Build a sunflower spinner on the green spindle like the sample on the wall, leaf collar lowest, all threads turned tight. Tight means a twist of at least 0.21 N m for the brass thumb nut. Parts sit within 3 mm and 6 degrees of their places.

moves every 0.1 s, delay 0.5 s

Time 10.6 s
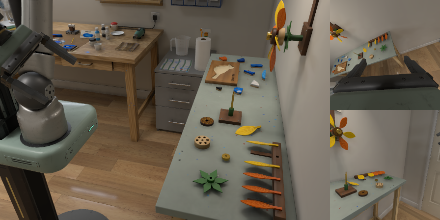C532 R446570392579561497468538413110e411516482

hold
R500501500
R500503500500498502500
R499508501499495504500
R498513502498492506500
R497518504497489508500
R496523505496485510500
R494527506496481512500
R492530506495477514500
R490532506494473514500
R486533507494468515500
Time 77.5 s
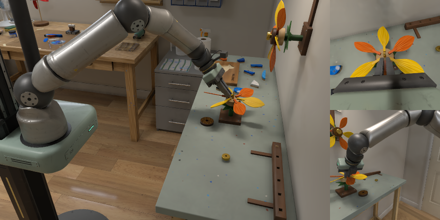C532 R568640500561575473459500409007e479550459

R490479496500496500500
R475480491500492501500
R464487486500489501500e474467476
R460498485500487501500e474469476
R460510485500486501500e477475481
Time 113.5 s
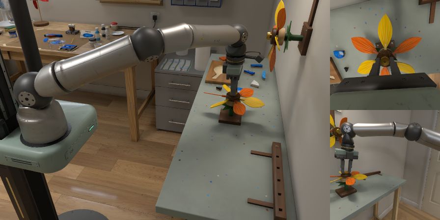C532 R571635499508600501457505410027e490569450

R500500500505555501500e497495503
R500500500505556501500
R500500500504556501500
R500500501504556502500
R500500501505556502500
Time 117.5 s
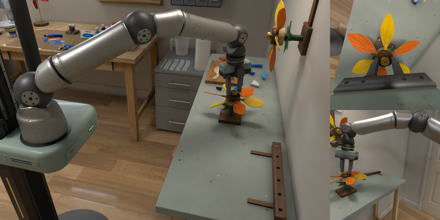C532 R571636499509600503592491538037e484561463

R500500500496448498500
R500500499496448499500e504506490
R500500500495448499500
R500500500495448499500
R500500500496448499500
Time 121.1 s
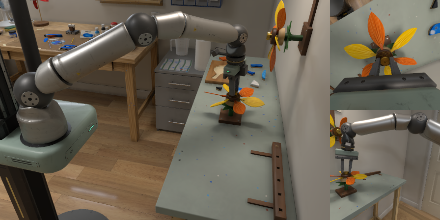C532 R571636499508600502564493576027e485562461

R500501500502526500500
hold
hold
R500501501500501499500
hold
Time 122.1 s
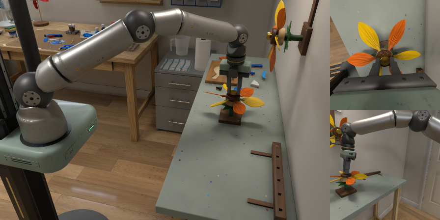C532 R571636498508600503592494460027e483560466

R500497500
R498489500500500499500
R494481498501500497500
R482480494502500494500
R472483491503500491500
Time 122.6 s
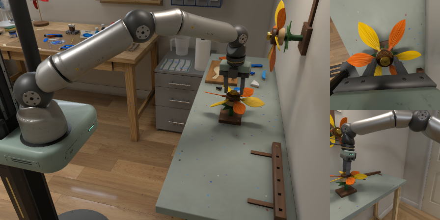C532 R571636499508600503592494460050e483560466

R464484489503500488500
R460486488504500485500
R457488487505500484500
R455490486505500485500
R459492487504500487500
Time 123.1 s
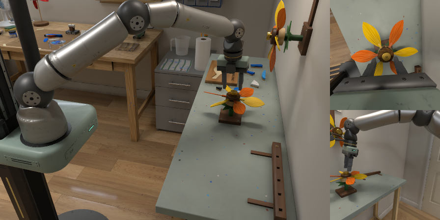C532 R568630497513599504591490460050e478550464

R467493490503500491500
R479497494502500496500
R491500497
R498501499500500500500
hold
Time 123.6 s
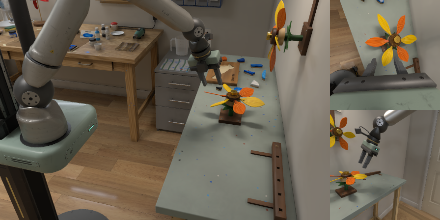C532 R546622491540591512585469458050e450522456

hold
hold
hold
hold
hold
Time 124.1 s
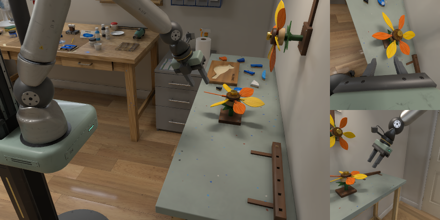C532 R536620487548586515582462457050e439516453

hold
hold
hold
hold
hold
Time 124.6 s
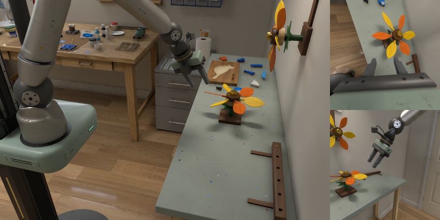C532 R536620487548586515582462457050e439516453

hold
hold
hold
hold
hold
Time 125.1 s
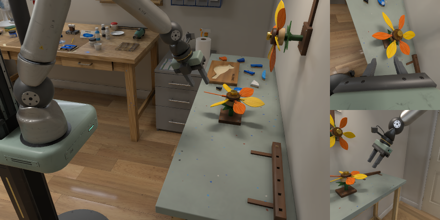C532 R536620487548586515582462457050e439516453

done
